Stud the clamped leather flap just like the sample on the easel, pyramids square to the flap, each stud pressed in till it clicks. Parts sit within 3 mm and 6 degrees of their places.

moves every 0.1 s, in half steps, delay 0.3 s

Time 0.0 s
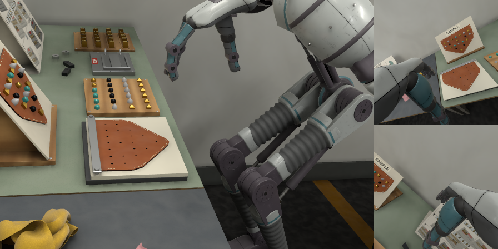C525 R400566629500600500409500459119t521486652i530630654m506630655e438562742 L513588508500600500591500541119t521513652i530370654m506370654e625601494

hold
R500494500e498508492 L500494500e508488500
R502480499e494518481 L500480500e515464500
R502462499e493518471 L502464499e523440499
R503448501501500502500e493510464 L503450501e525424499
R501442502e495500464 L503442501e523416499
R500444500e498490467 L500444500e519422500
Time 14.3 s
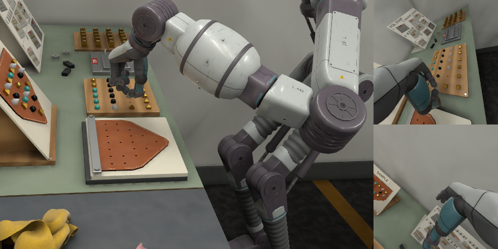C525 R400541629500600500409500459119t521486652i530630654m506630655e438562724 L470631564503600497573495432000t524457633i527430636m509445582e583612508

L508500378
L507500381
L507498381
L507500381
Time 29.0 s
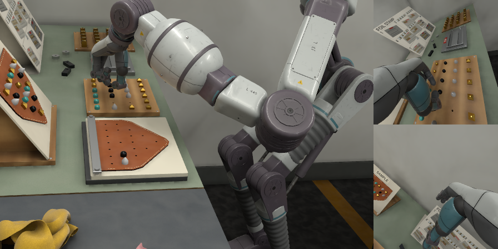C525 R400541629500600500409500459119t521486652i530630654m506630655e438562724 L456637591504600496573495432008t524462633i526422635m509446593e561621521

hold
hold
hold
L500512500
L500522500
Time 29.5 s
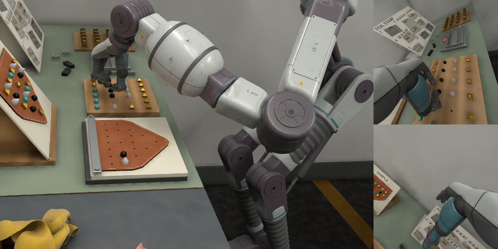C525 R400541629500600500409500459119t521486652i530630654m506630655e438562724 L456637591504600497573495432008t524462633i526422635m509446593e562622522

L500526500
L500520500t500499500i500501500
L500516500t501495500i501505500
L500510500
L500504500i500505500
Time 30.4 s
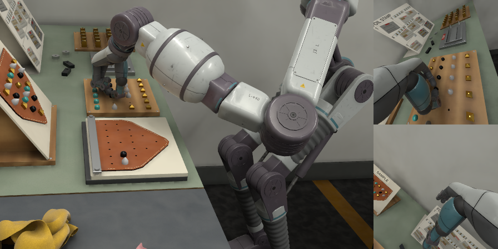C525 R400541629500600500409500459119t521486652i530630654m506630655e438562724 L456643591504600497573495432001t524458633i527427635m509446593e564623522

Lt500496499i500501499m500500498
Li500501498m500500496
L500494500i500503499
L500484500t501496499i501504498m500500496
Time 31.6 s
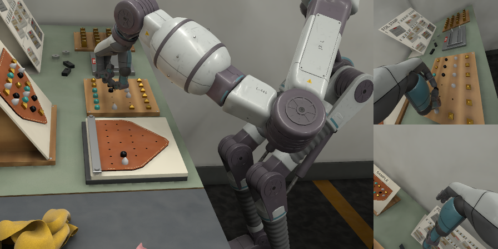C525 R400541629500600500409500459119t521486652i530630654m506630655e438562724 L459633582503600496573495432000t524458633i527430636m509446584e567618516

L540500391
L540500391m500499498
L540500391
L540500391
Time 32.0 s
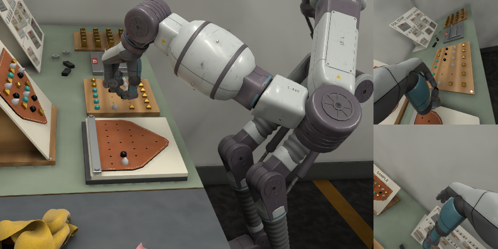C525 R400541629500600500409500459119t521486652i530630654m506630655e438562724 L466631563503600497573495432000t524458634i527430636m509445581e583611508

L540500391
L540500391
L536504399e551462482
L533508410
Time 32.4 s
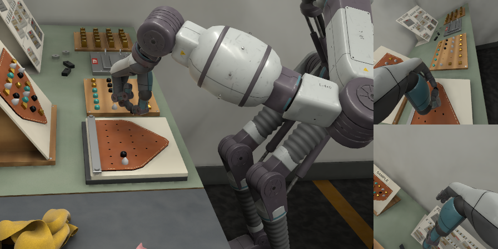C525 R400541629500600500409500459119t521486652i530630654m506630655e438562724 L475631539504600497573495432000t524458634i527430636m509444579e596604502

L524514434
L515518462
L506518486
L501512496
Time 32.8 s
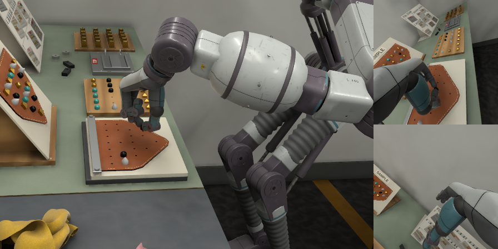C525 R400541629500600500409500459119t521486652i530630654m506630655e438562724 L483632519504600497573495432000t524458634i527430636m509444579e607597499

hold
L500504500
hold
hold
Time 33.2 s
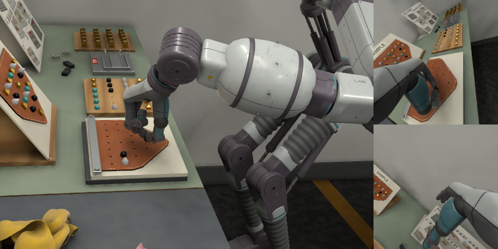C525 R400541629500600500409500459119t521486652i530630654m506630655e438562724 L485635513504600497573495432000t524458634i527430636m509444579e609596499

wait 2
L498508501
L499514503
L501516502
L500512500
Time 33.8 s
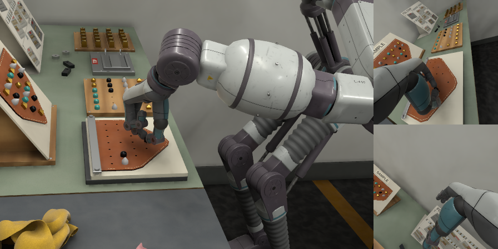C525 R400541629500600500409500459119t521486652i530630654m506630655e438562724 L485636513504600497573495432000t524458634i527430636m509444579e609596499

L500510500
L500508500
L500504500
L500502500
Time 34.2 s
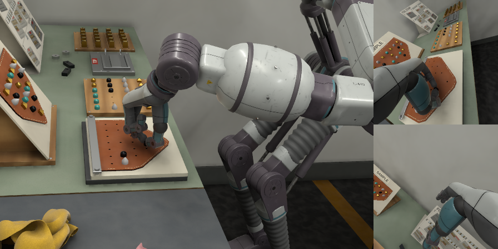C525 R400541629500600500409500459119t521486652i530630654m506630655e438562724 L485638514504600497573495432000t524458634i527430636m509444579e609597499

hold
Lt501491495i501508496
hold
L500504500
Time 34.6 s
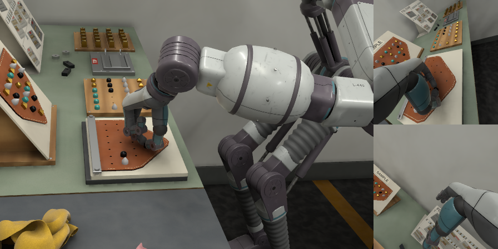C525 R400541629500600500409500459119t521486652i530630654m506630655e438562724 L485639514504600497573495432000t524458634i527430636m509444579e609598500

L500510500
L500516500
L500520500
L500522500t502491496i502507497
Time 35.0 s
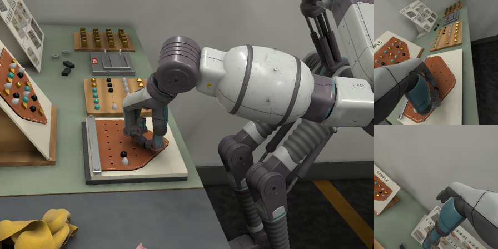C525 R400541629500600500409500459119t521486652i530630654m506630655e438562724 L485640514504600497573495432000t523457634i527430636m509444579e609598500

hold
hold
L500508500t501495499i500504499
L501496502t499500500i499500500
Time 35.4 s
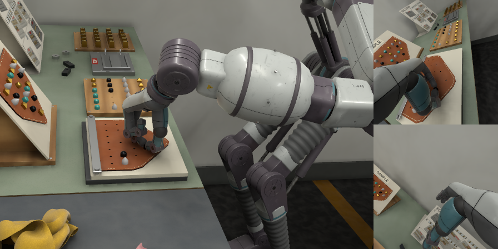C525 R400540629500600500409500459119t521486652i530630654m506630655e438562724 L485641514504600497573495432001t523458633i527431635m509444579e609598500

L501486502t499501500
L499474504i500499500
L492462521t500502500i500498500
L484458545t501505500i499492500m500501506
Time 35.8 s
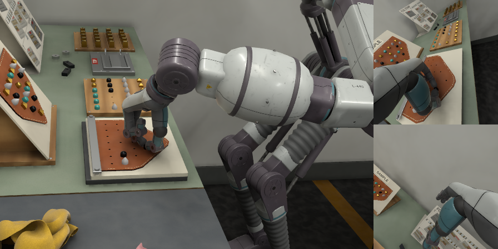C525 R400541629500600500409500459119t521486652i530630654m506630655e438562724 L485640514504600497573495432001t523459633i527431635m509444579e609598500

L473468575t501504500m500502509
L466480594t501502500i499494500m500502509
L464494605500500500500t500499500m500500507
L462498606m500500505
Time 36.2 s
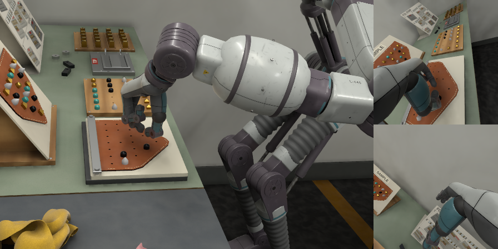C525 R400540629500600500409500459119t521486652i530630654m506630655e438562724 L483633519504600497573495432006t524462633i527426635m509445582e607597499

L462500608m500500504
L462500608
L462500608
L462500608
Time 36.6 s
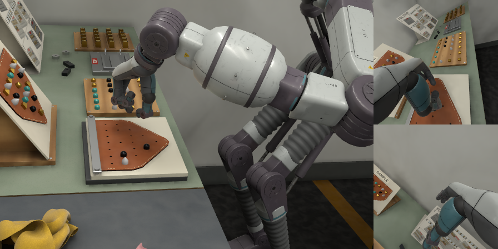C525 R400541629500600500409500459119t521486652i530630654m506630655e438562724 L475631540504600496573494432008t524462633i526422635m509446591e597603502

L462500606
L462500606
L464502605
L464500607
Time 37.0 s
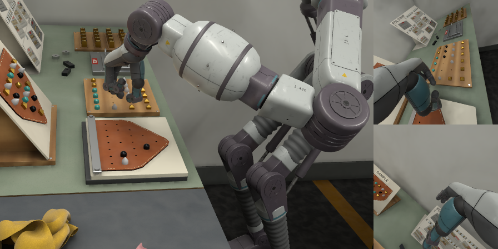C525 R400541629500600500409500459119t521486652i530630654m506630655e438562724 L467631561504600496573494432007t524462633i526422635m509446592e584610507

L462502608
L463502604
L468514592
L475522575
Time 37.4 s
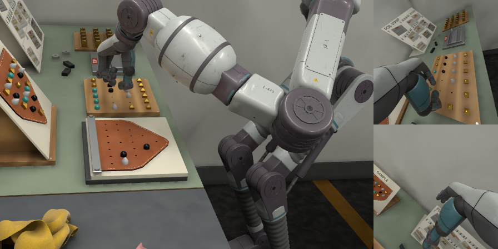C525 R400541629500600500409500459119t521486652i530630654m506630655e438562724 L460632583504600496573495432007t524462633i526422635m509446592e569617515

L484528545
L493524519
L499518503
L500510500
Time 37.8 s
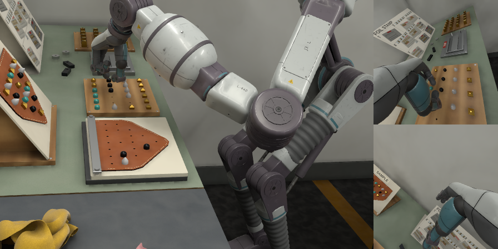C525 R399541629500600500409500459119t521486652i530630654m506630655e438562724 L454634600504600496573494432007t524462633i526422635m509446592e556622524

hold
L500502500
hold
hold
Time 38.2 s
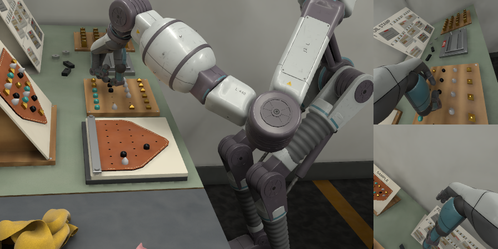C525 R400540629500600500409500459119t521486652i530630654m506630655e438562724 L453638601504600496573495432007t524462633i526422635m509446592e556624526

hold
L502512499
L504520499
L504524499
L499520498t500499500i500502500
L500514500t500496500i500505500
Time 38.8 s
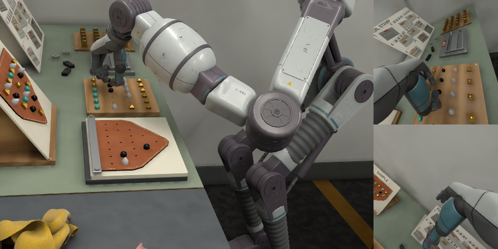C525 R400541629500600500409500459119t521486652i530630654m506630655e438562724 L453638601503600496573495432007t524462633i526422635m509446592e556624526

L500508500
L500504500t500496500i501505500
Lt500497500i501505500
Lt500502500i501505500
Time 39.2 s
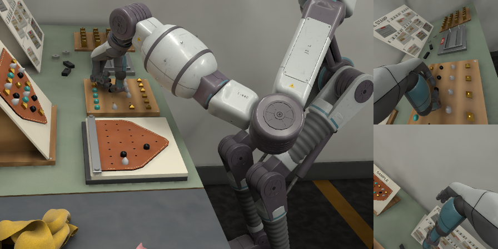C525 R400541629500600500409500459119t521486652i530630654m506630655e438562724 L454643601504600497573495432005t524461633i526424635m509446592e558625527

Li500502500
Lt500499499i500502498
Lt501496499m500500497
Lt501495499i501502499m500500496
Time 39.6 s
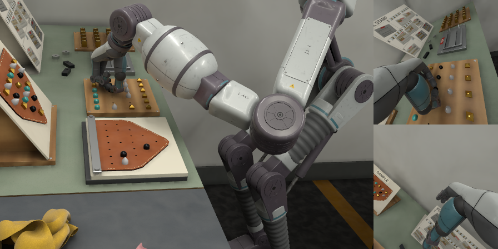C525 R400540629500600500409500459119t521486652i530630654m506630655e438562724 L454643601504600497573495432000t524458633i527429636m509446592e558625527

L500494500
L500482500i500503499m500500497
L503464489t500495498i500505498m500500497
L511448469m500500496
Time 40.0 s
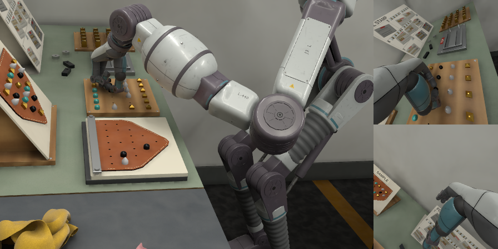C525 R400541629500600500409500459119t521486652i530630654m506630655e438562724 L454643601504600496573495432000t524458633i527430635m509446591e558625527

L523446440
L535462412t501493497i501507497m500500497
L542480393m500499497
L544492386
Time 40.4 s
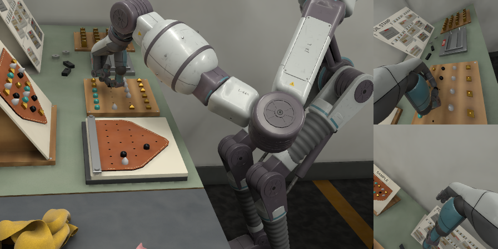C525 R399541629500600500409500459119t521486652i530630654m506630655e438562724 L454637598503600496573495432000t524458633i527430635m509446586e558623524

L542498386t502491497i502508496m500499497
L542500386
L542502386m500499497
L544500386
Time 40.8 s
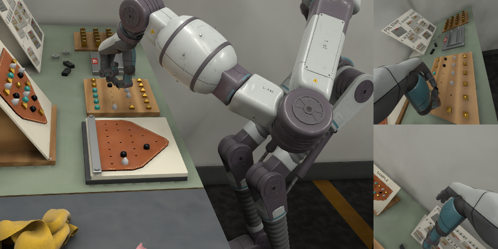C525 R400541629500600500409500459119t521486652i530630654m506630655e438562724 L462631579503600496573495432000t524458633i527430636m509445582e571616514

L544498386
L544498386
L540502393
L537508403
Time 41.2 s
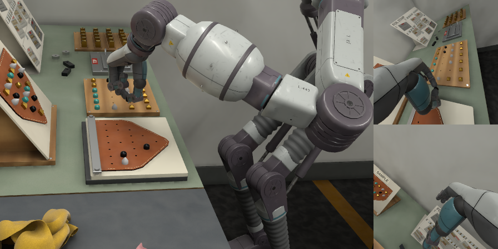C525 R400541629500600500409500459119t521486652i530630654m506630655e438562724 L470631559503600497573495432000t524457634i528430636m509444580e588609506

L528514427
L517518455e527482492
L507518481
L500512494
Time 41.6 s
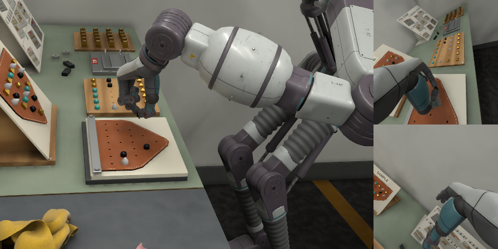C525 R400541629500600500409500459119t521486652i530630654m506630655e438562724 L478631537503600497573495432000t524457634i528430636m509444579e602601501

L498508501
L501504502498500501500
hold
hold
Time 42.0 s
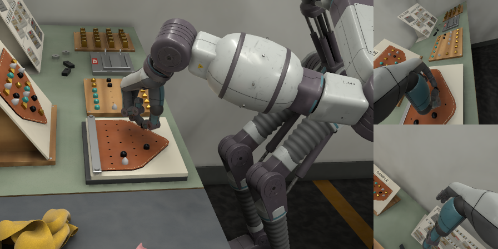C525 R400541629500600500409500459119t521486652i530630654m506630655e438562724 L482635529504600497573495432000t524457634i528430636m509444579e605599500

hold
hold
L498508501
L498516501
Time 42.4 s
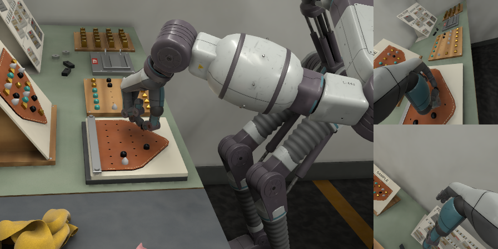C525 R400541629500600500409500459119t521486652i530630654m506630655e438562724 L482635529504600496573495432000t524457634i528430636m509444579e606599500

L498518501
L500512500
L500508500
L500506500
L500504500
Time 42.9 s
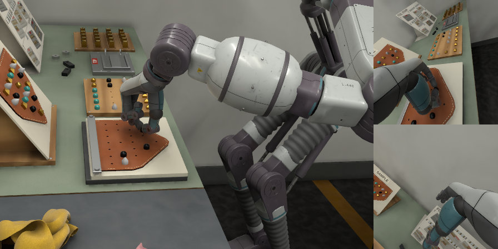C525 R400541629500600500409500459119t521486652i530630654m506630655e438562724 L481638529504600496573495432000t524457634i528430636m509444579e606600501

hold
hold
hold
L500508500
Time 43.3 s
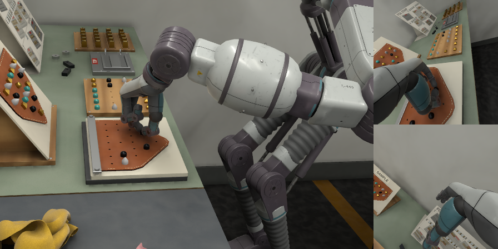C525 R400541629500600500409500459119t521486652i530630654m506630655e438562724 L481639529504600496573495432000t524457634i528430636m509444579e606601501

L500514500
L500520500
L500522500
hold
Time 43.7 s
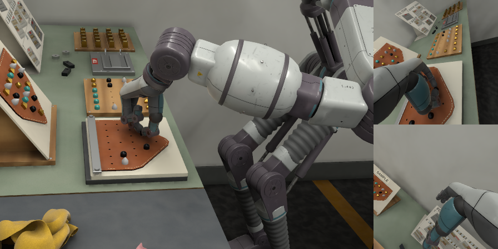C525 R400541629500600500409500459119t521486652i530630654m506630655e438562724 L481640529503600496573495432000t524457634i528430636m509444579e606601501

hold
hold
L502508499t500496498i500504498
L502496499t500499500i500501500
L500484500t500501500i500499500
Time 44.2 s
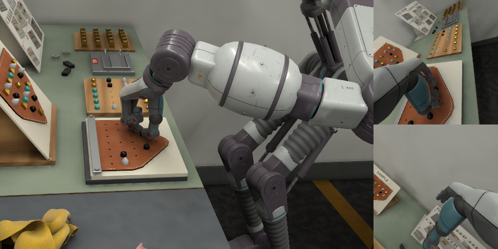C525 R400540629500600500409500459119t521486652i530630654m506630655e438562724 L481640529503600496573495432000t524458633i528430635m509444579e606601501

L499472504
L491460526t500502500i500498500
L481458554t500504500i499493500m500501506
L469468583t500504500m500502509
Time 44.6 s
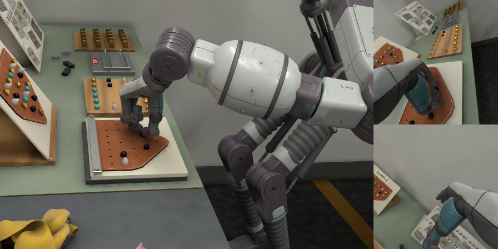C525 R399541629500600500409500459119t521486652i530630654m506630655e438562724 L481639529504600496573495432001t524458633i528430635m509444579e606601501

L462484600t500502500i498494500m500502509
L460494609m499500507
L459498611m499500505
L460500613502500499500m500499504
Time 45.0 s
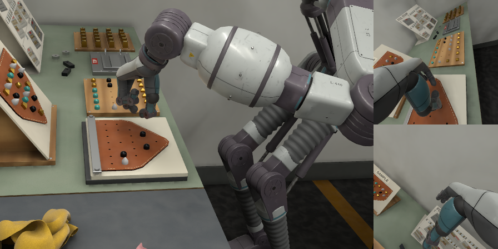C525 R400540629500600500409500459119t521486652i530630654m506630655e438562724 L477632541503600496573495432007t524462633i527424635m509446586e600602501

L460500613
L459500611
L460500613m500500501
L462500612
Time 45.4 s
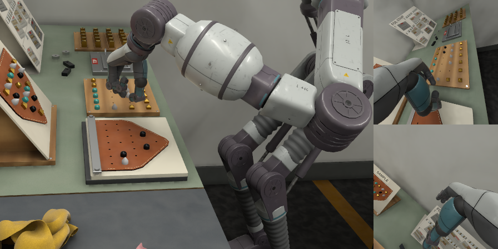C525 R400540629500600500409500459119t521486652i530630654m506630655e438562724 L469631563504600496573494432008t524462633i526422635m508446592e585610507

L462500612
L461500610
L460502609
L463512597
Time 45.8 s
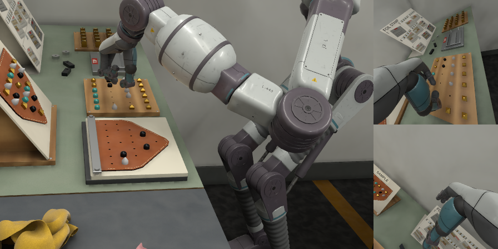C525 R400541629500600500409500459119t521486652i530630654m506630655e438562724 L462631583504600496573494432008t524462633i526422635m509445593e568617515

L470522580
L482528550
L493526523
L499520504
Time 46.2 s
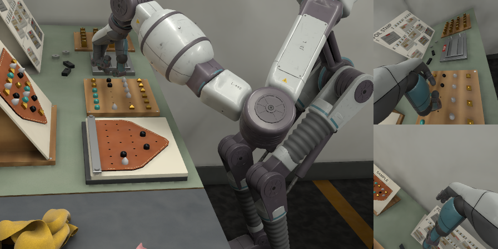C525 R399541629500600500409500459119t521486652i530630654m506630655e438562724 L453633606504600496573494432008t524462633i526422635m509446593e552622526

L500510500
L499504498
hold
L500502500
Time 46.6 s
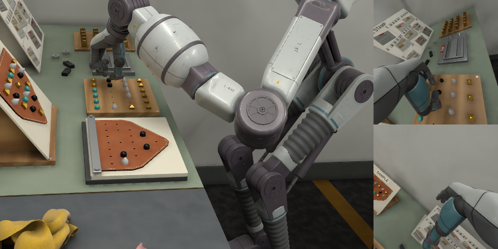C525 R400541629500600500409500459119t521486652i530630654m506630655e438562724 L452637611504600496573495432008t524462633i526422635m509446593e549625531

hold
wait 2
L502510499
L502520499
L501526497
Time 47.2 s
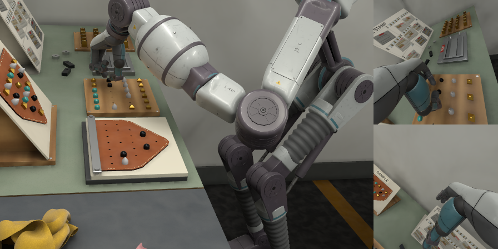C525 R400541629500600500409500459119t521486652i530630654m506630655e438562724 L451638611504600497573495432008t524462633i526422635m509446593e550625531

L499520498t500498500i500502500
L500514500t501495500i501505500
L501510502t500495500
Li500505500
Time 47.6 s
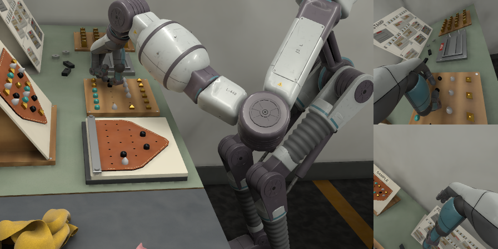C525 R400541629500600500409500459119t521486652i530630654m506630655e438562724 L452641611504600497573495432008t524462633i526422635m509446593e551626531

Lt500502500i500505500
Li500505500
Li500505500
Li501505500
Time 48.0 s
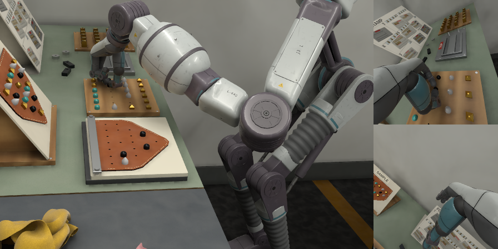C525 R400540629500600500409500459119t521486652i530630654m506630655e438562724 L452643611504600497573495432001t524458633i527427635m509446593e552627531

Lt500497499i500502499m500500499
Lt500495499i500502498m500500497
L501496497t501494499i501503498m500501496
L499486498i501504498m500500496
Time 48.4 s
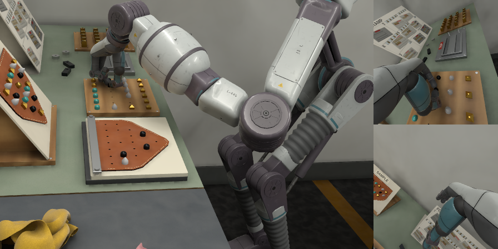C525 R400541629500600500409500459119t521486652i530630654m506630655e438562724 L452643611504600497573495432001t524460633i527432636m509446593e552627531

L501470491t501495498m500500496
L504452480t500494497i501506497m500500496
L509448453t500493497i501507497m500500496
L512456425
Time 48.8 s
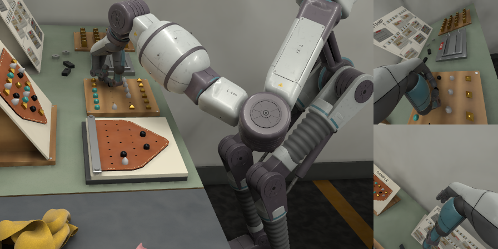C525 R400541629500600500409500459119t521486652i530630654m506630655e438562724 L452642611504600496573495432000t524458634i528431636m509446589e552627531

L518474402t501492497i501508496m500500497
L521486393t501492496m500500497
L521496391
L521500391t502491496i502509495m500499497
